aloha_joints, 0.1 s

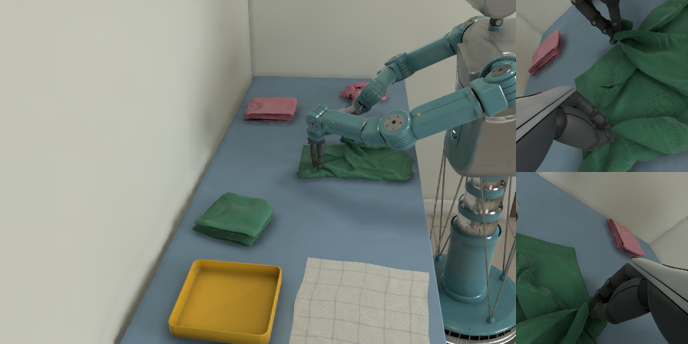R joints 61 23 -78 102 23 -107 107, 490 -127 60, 0 0 -100, 77 -63 0, 0, tips 14 38 125, 21 50 125, 4 50 127. L joints 67 7 -62 48 68 -66 -40, 576 48 25, -7 20 -98, -31 93 21, 0, tips 16 -40 125, 22 -52 126, 5 -47 125. Torso joints 317. Base. Camera 452 1650 966, 18 -84 -52, -98 -18 -4
[1.164, 0.116, -1.084, 0.835, 1.188, -1.157, -0.700, 0.00, 0.016, -0.040, 0.125, 0.022, -0.052, 0.126, 0.005, -0.047, 0.125, 1.071, 0.405, -1.356, 1.779, 0.397, -1.867, 1.867, 0.00, 0.014, 0.038, 0.125, 0.021, 0.050, 0.125, 0.004, 0.050, 0.127, 0.317, 0.000, 0.000, 0.000]

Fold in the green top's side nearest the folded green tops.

[1.166, 0.111, -1.085, 0.830, 1.187, -1.156, -0.700, 0.00, 0.020, -0.072, 0.109, 0.019, -0.030, 0.115, 0.005, -0.038, 0.119, 1.071, 0.405, -1.356, 1.779, 0.397, -1.867, 1.867, 0.00, 0.020, 0.077, 0.105, 0.018, 0.028, 0.113, 0.005, 0.035, 0.118, 0.317, 0.000, 0.000, 0.000]
